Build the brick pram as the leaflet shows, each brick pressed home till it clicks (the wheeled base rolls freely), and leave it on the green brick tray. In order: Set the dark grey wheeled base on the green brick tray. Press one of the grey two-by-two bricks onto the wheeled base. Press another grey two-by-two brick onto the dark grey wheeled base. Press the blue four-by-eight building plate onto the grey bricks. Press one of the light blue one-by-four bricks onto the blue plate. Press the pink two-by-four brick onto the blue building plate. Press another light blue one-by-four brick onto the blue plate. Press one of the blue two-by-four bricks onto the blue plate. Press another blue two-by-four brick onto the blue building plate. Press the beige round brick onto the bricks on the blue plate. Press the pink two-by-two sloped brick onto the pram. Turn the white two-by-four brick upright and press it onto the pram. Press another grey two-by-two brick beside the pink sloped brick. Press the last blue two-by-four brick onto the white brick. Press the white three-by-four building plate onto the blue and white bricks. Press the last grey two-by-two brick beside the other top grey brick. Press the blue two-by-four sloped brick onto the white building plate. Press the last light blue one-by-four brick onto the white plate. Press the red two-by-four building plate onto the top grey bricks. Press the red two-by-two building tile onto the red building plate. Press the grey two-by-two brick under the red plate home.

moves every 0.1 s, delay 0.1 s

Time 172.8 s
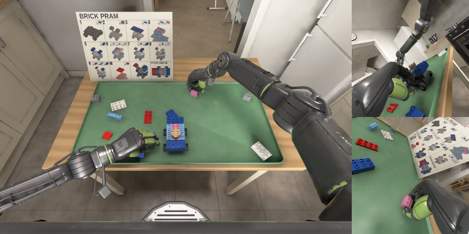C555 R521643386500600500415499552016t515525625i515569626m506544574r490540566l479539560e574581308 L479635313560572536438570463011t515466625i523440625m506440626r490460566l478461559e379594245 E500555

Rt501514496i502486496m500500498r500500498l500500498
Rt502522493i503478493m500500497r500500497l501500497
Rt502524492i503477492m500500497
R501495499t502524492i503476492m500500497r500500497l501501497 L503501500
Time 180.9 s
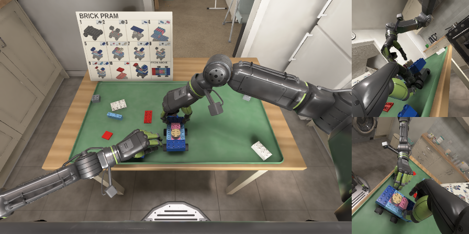C555 R499617327499600500400499494027t516518625i515576625m506543574r490540566l479539559e592575303 L482639314560572536438569463011t515467625i524440625m506440626r490460566l478461559e382598247 E500555

hold
Rt499497500i500504501m500500504
Rt499488501i503513502m499505522
Rt499478500i505523500m498529543
Rt500475498i506523498m499552543
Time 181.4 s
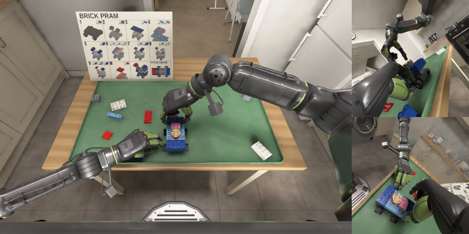C555 R499617327499600500400499494048t515506625i518590627m505549599r490540566l479539559e592575303 L482639314560572536438570463011t515466625i524440625m506440626r490460566l478461559e382598247 E500555

Rt500481498i506514498m499555527
Ri504508498m502537508
Rm502517500
hold
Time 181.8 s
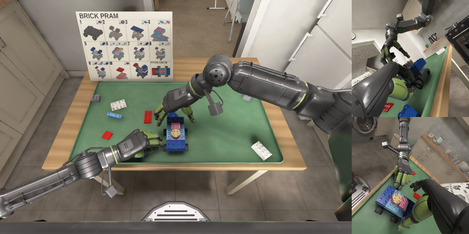C555 R499618327499600500400499494096t515488623i524606624m506604625r490540566l479539559e592575303 L482639314560572536438570463011t515466625i524440625m506440626r490460566l478461559e382598247 E500555

Rm501502500
hold
R501498499t500510501i500492501m500493500 L500497499
R501492499i500490502m500488500 L500491500500501500500
R503487498500501500500t500509501m500488500e503491501 L501485503500503500500
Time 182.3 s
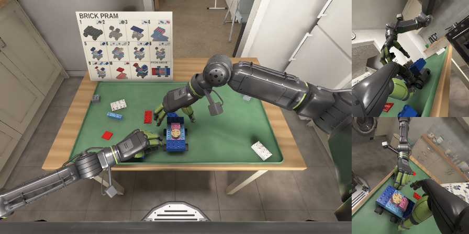C555 R499617327499600500400499494094t515493624i524601625m506602625r490540566l479539559e593574303 L482639314560572536438570463011t515466625i524440625m506440626r490460566l478461559e381597247 E500555

R512488497500503500500t500506500i500494500m500495500 L501487511500508500500
R521493495500504500500m500496500 L500493519500513500500
R525495495500505500500t500503500i500496500 L499497524500515500500e503482542
R532496494500508500500t500506501i500499500m500496500 L499497527500519500500e510487542
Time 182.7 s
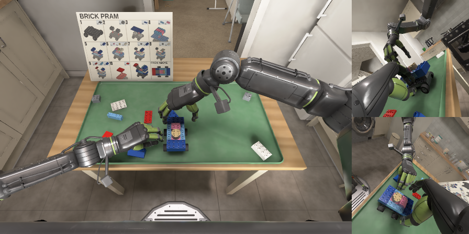C555 R505613326499600500400499498077t515501624i524593625m506593625r490540566l479539559e600572299 L482635320564572527434570472011t515466625i524440625m506440626r490460566l478461559e380589262 E500555

R545498490500513500500t500501500i500499500m500499500 L500499532500525500500e521490551
R555499488500517500500 L500501532500524501500
R558499488500519500500 L501506521500517501500
R557499488500520500500 L500507509500508501500
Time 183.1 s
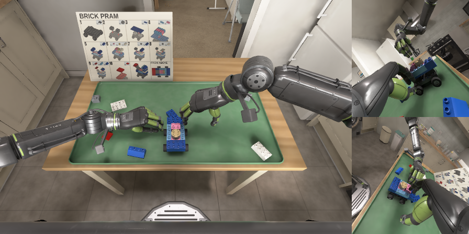C556 R525613322499600500402499519074t515503624i524592625m506591625r490540566l479539559e618568282 L482636332569572505428569495011t515466625i524440625m506440626r490460566l478461559e390587280 E500555

R556499488500521500500 L500504501500503500500
R554499487499522500500
R554500488499522499500 L499499499
R555500490500522499500
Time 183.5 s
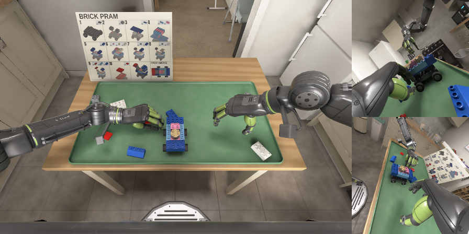C555 R548613317499600500413499549074t515502624i524592625m506591625r490540566l479539559e631560257 L482638333569572501428569498011t515466625i524440625m506440626r490460566l478461559e391588282 E500555

R556500489500522500500
R553505489499521500500 L500499500
R546516490499519500500
R534528493500516499500
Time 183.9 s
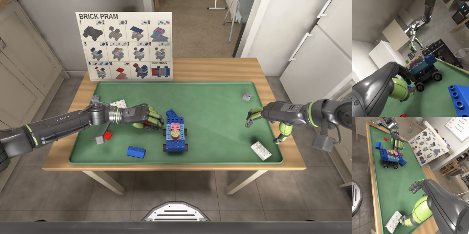C555 R572615313499600500433499574074t515502624i524592625m506591625r490540566l479539559e634549237 L481638334569572502428569498011t515466625i524440625m506440626r490460566l478461559e391588282 E500555

R517538496500513499500
R505538498500510499500
R499527499500505500500
R499514499500502500500
